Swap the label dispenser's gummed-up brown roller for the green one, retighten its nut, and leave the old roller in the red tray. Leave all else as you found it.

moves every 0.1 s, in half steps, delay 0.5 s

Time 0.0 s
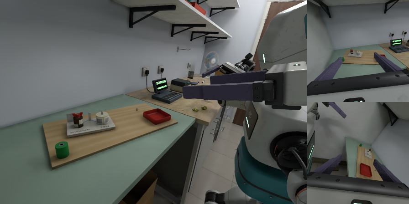C521 R574539430419534453442467574128e633581499 L526522337429529565566494575128e553560250

hold
B502500495
B509500484
B518500468
R498502503 B526499453
L498502503 B532498441
L500500504 B536498434
B537498431
R500500500 B536497432
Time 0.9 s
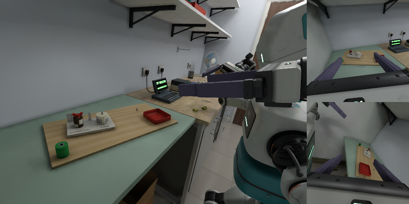C521 R574539434417534457446466577128e636581500 L522521343432528568569494572128e544560256

B534497437
B529498446
B522500459
B514500474
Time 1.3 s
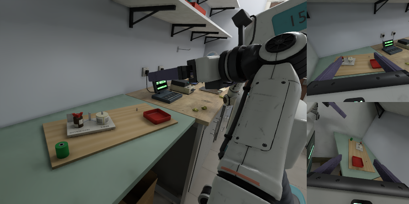C521 R575539451410534473462467586128e649581504 L506522373447529580582494557128e512560282

L500498496 B506500489
R498500499 L500500496
hold
hold
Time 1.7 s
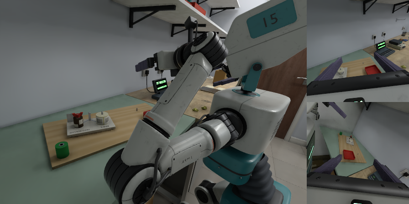C521 R580539466407534489477467591128e661581506 L498522401461529587590494543128e489560310

hold
L474516501484504507493
L443534501465510516481
L417550502450518522500
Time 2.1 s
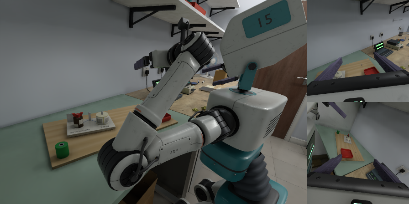C521 R580539468407534490478467592128e662581506 L498522403462529588591494541128e486560313

L401558499441526525469
L394562498436532525500
L393564497436534525474
L394562495438538522500
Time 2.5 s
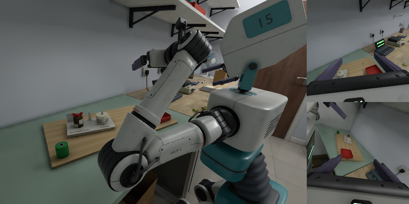C521 R580539468407534490478467592128e662581506 L492525403464538585593504538128e486561314

L392560494440542518488
L392558494441546514500e514378543
L394558495443548510490
L398556495448550506500
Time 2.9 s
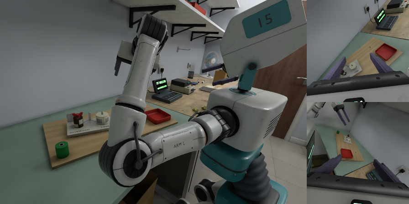C521 R580539468407534490478467592128e662581506 L470538403473568568595531507085e490551310

L403552496452548502490
L411548496457546498500
L419544499463544496495
L433538500470538496500
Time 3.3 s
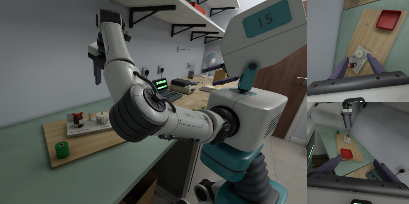C521 R580539468407534491478467592128e662581506 L447552401485591539586532460063e493525319

L446530501475528495500
L469516501486516496500
L489506503
hold
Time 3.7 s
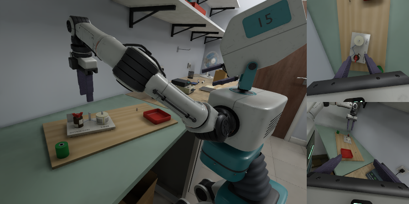C521 R580539468407534491478467592128e662581506 L427562400496599511566511425048e486517347

hold
L501524503499504502494
L501548503500506500490
L500558500500504500500
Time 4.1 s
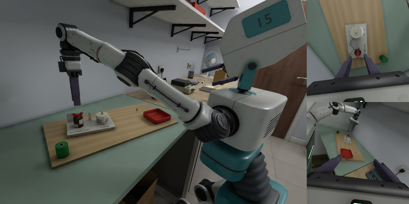C521 R580539468407534490478467592128e662581506 L420567399501600500555500416048e483521365

L502554501500502500488
L502548501
L500540500
L499522502
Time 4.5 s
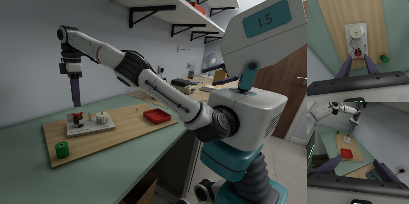C521 R580539468407534490478467592128e662581506 L420571400500600500553500415048e483521361

L500506500
hold
L500500500500500500464
hold
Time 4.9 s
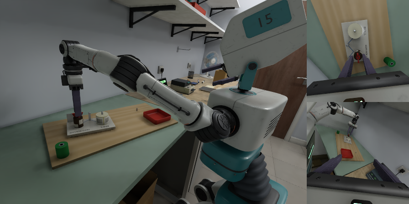C521 R580539468407534490478467592128e662581506 L421582400500600500552500414036e481524357

hold
hold
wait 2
L499500502500494500500
L499500502502458501500
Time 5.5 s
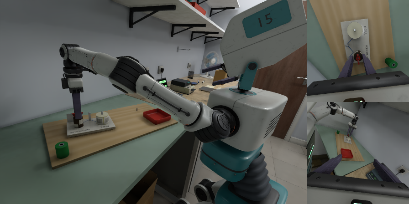C521 R580539468407534490478467592128e662581506 L420583400500600500552500415036e481524356

L499500502502418501500
L499500502500400500500
L499500502500398500500e502498504
L499500502500396500500
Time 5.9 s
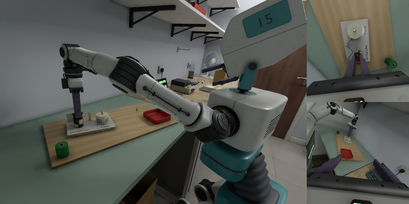C521 R580539468407534490478467592128e662581506 L421583400500600500552500415016e481524356

L500500500500402500532
L500500500500440500500
L500500500500478500500
hold
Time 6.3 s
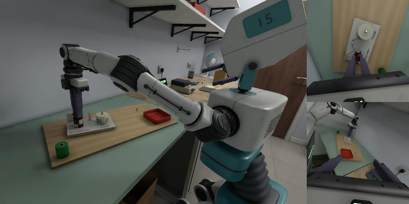C521 R580539468407534490478467592128e662581506 L421583400500600500586500449016e482522357

hold
hold
hold
hold
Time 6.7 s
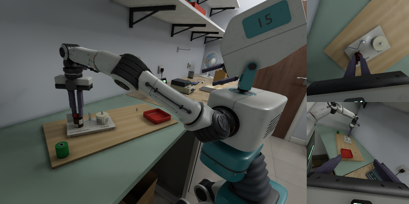C521 R580539468407534490478467592128e662581506 L420583400500600500599500512026e482522358

L517496475
L538492455
L557494471
L563498507
L540500554
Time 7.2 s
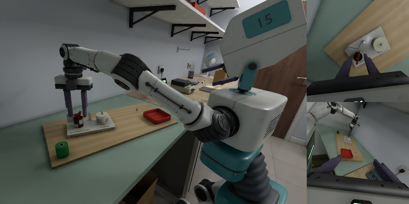C521 R580539468407534490478467592128e662581506 L420583400500600500599500513048e482522358

L504498584
L465500567
L440502523
L447502476
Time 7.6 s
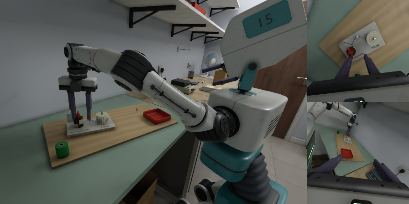C521 R580539468407534490478467592128e662581506 L431582395499600500599501513048e486518344

L471502448
L499500434
L521500438
L546500469
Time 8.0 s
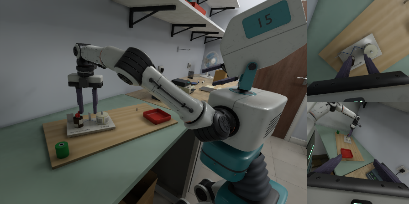C521 R580539468407534490478467592128e662581506 L428582407500600499599500513047e485518357

L560500508e513490454
L542498555
L506498585
L465500567
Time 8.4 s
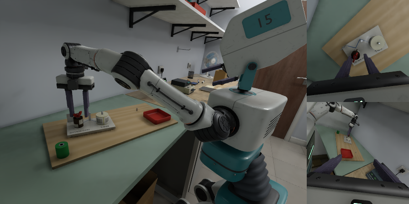C521 R580539468407534490478467592128e662581506 L424582397500600500599500513048e484520354

L440502523
L448502474
L473502447
L499500434
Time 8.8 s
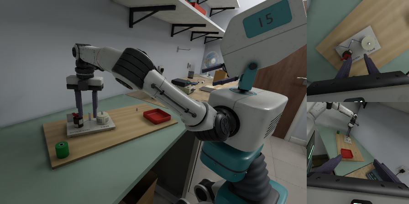C521 R580539468407534490478466592128e662581506 L432582404500600500599500513048e485517351

L521500441
L548500470
L560500508
L540498554
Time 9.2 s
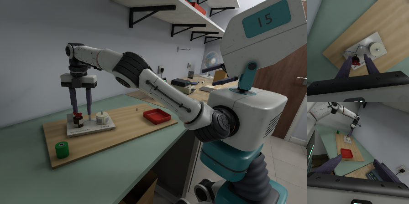C521 R580539468407534490478467592128e662581506 L423582404500600500599500513048e483521360

L504498584
L465500567
L442502524
L449502477
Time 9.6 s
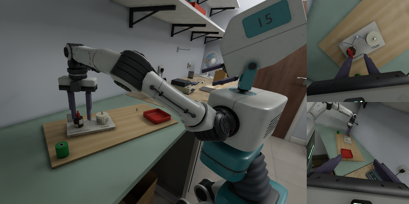C521 R580539468407534490478467592128e662581506 L429582395499600500599501513048e485519346

L471502448
L499500434
L522500439
L549500468
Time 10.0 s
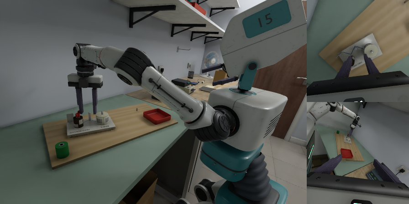C521 R580539468407534490478467592128e662581506 L428582407500600499599500513047e485518357

L560500508
L540498554
L504498584
L465500567
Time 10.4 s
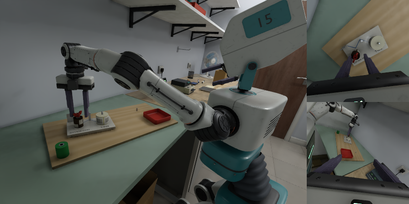C521 R580539468407534490478467592128e662581506 L425582395500600500599500513048e484519349

L439502524
L449502477
L472500449
L501498436
